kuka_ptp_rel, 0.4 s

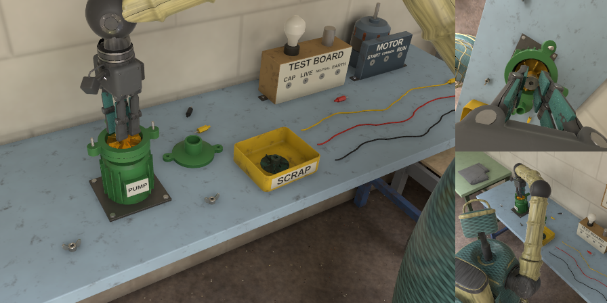R joints 139 -9 43 75 -23 -69 147, 745 220 959, 0 1 -100, 99 -15 0, 22. Torso joints 415. Camera 108 717 1519, 47 -63 -62, -78 -63 5

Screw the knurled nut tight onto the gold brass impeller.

PTP_REL {A1 1.66, A2 -1.95, A3 -3.12, A4 -0.05, A5 4.25, A6 0.88, A7 10.92}
GRIP(11.6)
